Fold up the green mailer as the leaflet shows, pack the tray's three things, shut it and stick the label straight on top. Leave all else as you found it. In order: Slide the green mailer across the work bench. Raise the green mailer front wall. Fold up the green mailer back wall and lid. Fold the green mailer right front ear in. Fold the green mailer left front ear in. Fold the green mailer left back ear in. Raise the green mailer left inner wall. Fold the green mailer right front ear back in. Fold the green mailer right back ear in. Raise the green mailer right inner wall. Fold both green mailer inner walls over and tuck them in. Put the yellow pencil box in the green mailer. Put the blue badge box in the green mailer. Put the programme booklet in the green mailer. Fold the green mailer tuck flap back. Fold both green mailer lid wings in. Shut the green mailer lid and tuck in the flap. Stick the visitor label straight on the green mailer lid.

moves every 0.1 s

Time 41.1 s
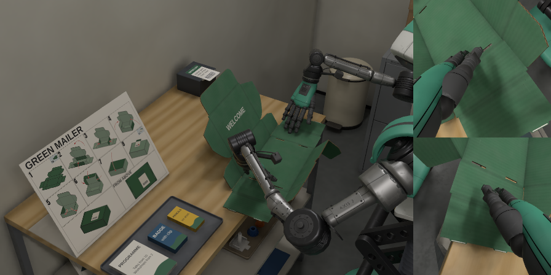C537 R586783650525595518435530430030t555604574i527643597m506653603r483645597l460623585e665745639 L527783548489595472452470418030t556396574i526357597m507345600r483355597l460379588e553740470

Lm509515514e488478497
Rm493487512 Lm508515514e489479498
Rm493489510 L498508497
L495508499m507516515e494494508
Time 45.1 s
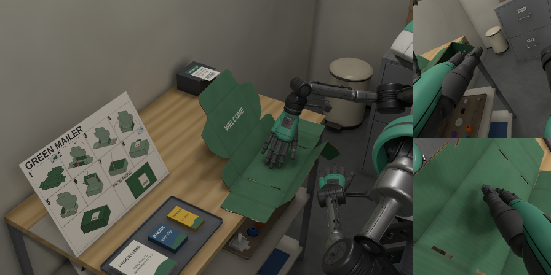C537 R561785608502596530453527416031t555604574i527643598m503657598r483645597l460623585e647751629 L595791553522593530490532406030t556396574i526357597m504346602r483355597l460379588e571733435

Rm505482518 L520522538502495501500
Ri499499501 L517519540501497501500
Rm505481518 L515515540
L514511539500499501500
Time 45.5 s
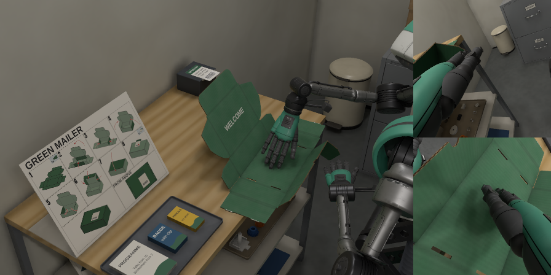C537 R560785608502596529453527416031t555604574i527643598m504656598r483645597l460623585e647751629 L603800569521592532495534406030t556396574i526357597m504346602r483355597l460379588e580755448

Rm505480519 L512505536500498501500
Ri499500500m505479519 L511499533500496500500
L512496530501494500500
Rm505478520 L513495529501492501500
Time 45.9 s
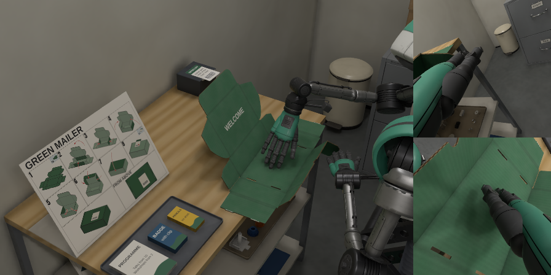C537 R560785607502596529453527416030t555604574i527642598m504656599r483645597l460623585e647751629 L609800583519593533500534406029t556396574i526357597m504346602r483355597l460379588e589766461

Ri499500499 L512493529500490501500
Ri500501499m504477520 L510491529500489500500
L507489528501489500500
Rm504476521 L505489527501489500500
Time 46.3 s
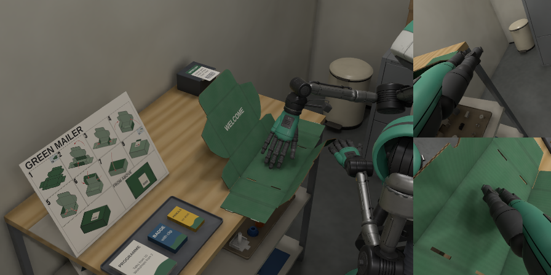C537 R560785607502596529452527416031t555604574i526643597m504655599r483645597l460623585e647751629 L613797595514593535514533407029t556396574i526357597m504347602r483355598l460379588e604773472

L503488526500489501500
Rm504476521 L501487526500489501500
Rm504475521 L498487525501488500500
Rm504475522 L494487522501488500500e519500524
